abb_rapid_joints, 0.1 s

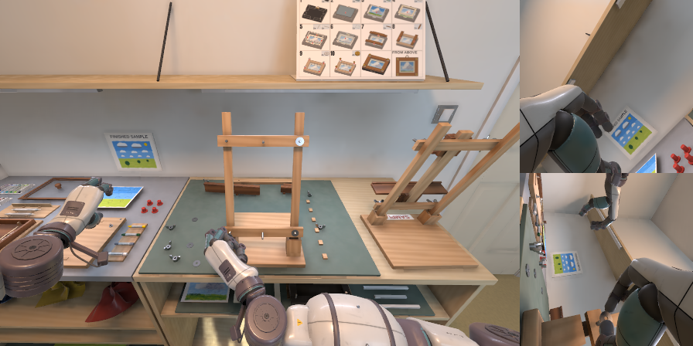R joints 69 34 -81 123 -50 -57 42, 655 92 975, 97 -1 -26, 17 76 63, 7, tips 24 37 133, 27 73 136, 9 55 81. L joints 122 84 -120 127 -24 -60 94, 707 474 1051, 72 37 -59, -65 8 -75, 50, tips 21 -23 153, 34 -93 155, 9 -93 154. Torso joints 459. Base. Head 0 30. Camera 217 0 1442, 87 0 -50, 0 -100 0
T_ROB_R: MoveAbsJ [68.8,33.6,-81.3,123.3,-50.4,-57.0,42.1], vmax, fine, tool0;
T_ROB_R: g_MoveTo 6.6;
T_ROB_R: Set_thumb [24.2,37.1,133.4];
T_ROB_R: Set_index [26.8,73.2,135.9];
T_ROB_R: Set_middle [8.7,55.0,81.3];
T_ROB_L: MoveAbsJ [122.4,84.4,-120.5,126.5,-24.2,-60.5,94.3], vmax, fine, tool0;
T_ROB_L: g_MoveTo 49.9;
T_ROB_L: Set_thumb [21.1,-22.9,152.9];
T_ROB_L: Set_index [34.0,-93.0,154.7];
T_ROB_L: Set_middle [8.7,-93.4,154.2];
Set_torso [458.7];
Set_base [0.0,0.0,0.0];
Set_head [0.1,30.1];

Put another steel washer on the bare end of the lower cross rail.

T_ROB_R: MoveAbsJ [68.9,33.4,-81.0,122.3,-50.3,-56.3,42.6], vmax, fine, tool0;
T_ROB_R: g_MoveTo 0.0;
T_ROB_R: Set_thumb [25.1,42.1,131.4];
T_ROB_R: Set_index [27.7,68.4,133.8];
T_ROB_R: Set_middle [8.7,55.1,81.3];
T_ROB_L: g_MoveTo 50.4;
T_ROB_L: Set_thumb [21.0,-23.0,152.9];
T_ROB_L: Set_middle [8.7,-94.1,154.5];
